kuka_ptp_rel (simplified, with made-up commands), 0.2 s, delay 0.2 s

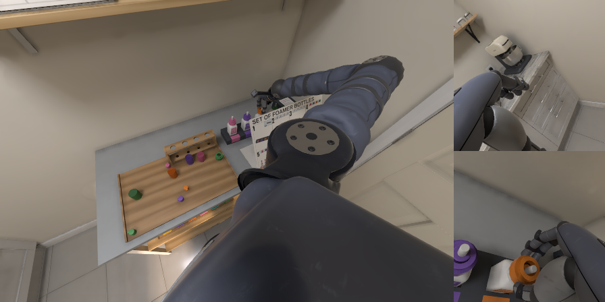R joints 80 103 -114 86 59 -28 56, 333 -718 140, 0 0 -100, 69 -72 0, 34, tips 15 21 124, 24 70 125, 6 70 125, -10 43 56, -22 42 51. L joints 47 110 -47 141 44 -56 78, 429 420 386, 32 11 -94, -88 -32 -34, 96, tips 15 12 123, 21 -106 124, 4 -106 125, -13 -107 122, -28 -104 102. Torso joints 852. Base. Head -54 55. Camera 92 -57 703, 34 -46 -82, -81 -59 0

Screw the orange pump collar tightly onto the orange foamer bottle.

R: PTP_REL {A1 0.06, A2 0.02, A3 0.00, A4 0.17, A5 -0.33, A6 -0.13, A7 0.31}
R: GRIP(19.1)
L: PTP_REL {A1 0.04, A2 0.20, A3 -0.21, A4 -0.08, A5 -0.04, A6 0.33, A7 0.02}
